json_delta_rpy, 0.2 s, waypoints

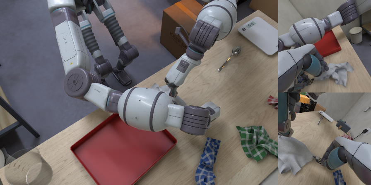R 900 -34 873, 2 1 -100, -4 100 1, 0, tips 20 49 153, 28 59 152, 7 54 148. L 736 -61 951, 0 0 -100, -32 95 0, 0, tips 16 -62 148, 30 -54 152, 4 -68 157. Base. Camera 1069 -467 1790, -41 29 -87, 58 82 0

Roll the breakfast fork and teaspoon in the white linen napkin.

{"right": {"position": {"x": 6.0, "y": -2.5, "z": -29.2}, "rotation": {"roll": -0.4, "pitch": 0.9, "yaw": 0.0}, "thumb": {"thumb_x": 6.0, "thumb_y": 34.9, "thumb_z": -15.8}, "index": {"index_x": 1.3, "index_y": -16.4, "index_z": -7.8}, "middle": {"middle_x": -0.1, "middle_y": 1.6, "middle_z": 2.1}}, "left": {"position": {"x": -0.8, "y": -2.7, "z": -1.6}, "rotation": {"roll": -0.2, "pitch": 0.3, "yaw": -0.7}, "thumb": {"thumb_x": 8.4, "thumb_y": -18.6, "thumb_z": -8.8}, "index": {"index_x": -2.0, "index_y": 15.3, "index_z": -8.0}, "middle": {"middle_x": 3.1, "middle_y": 16.6, "middle_z": -8.6}}}
